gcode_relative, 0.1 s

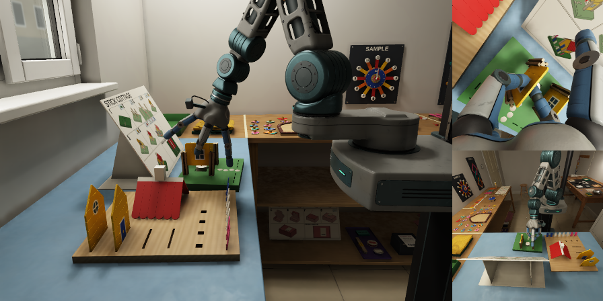R 533 -154 104, 41 -2 -91, -4 -100 0, 0, tips 0 -9 156, 103 0 154, 0 8 156, -103 0 154. Base. Camera 376 774 382, 8 -95 -29, -100 -8 -1

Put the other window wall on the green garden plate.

G91 G1 X0.0 Y0.0 Z5.8
M100 (ring) -1.8 0.0 -1.0
